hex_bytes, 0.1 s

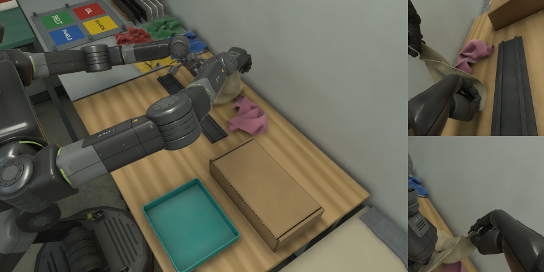R 110 678 895, 20 91 38, 41 -42 80, 0, tips 17 48 121, 27 55 126, 4 52 124, -13 48 122, -28 50 110. L 10 828 914, 2 100 -1, -93 2 38, 0, tips 15 -50 118, 20 -57 123, 4 -58 122, -12 -60 122, -27 -62 109. Base. Camera 841, 0 76 65, 100 0 0

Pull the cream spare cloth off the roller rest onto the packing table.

800800800800800800FFF8008008008008008008008008008008008008008008007FF7FB7FF800800800EDE8097F17F4800800800800800800800813800800800800800800800
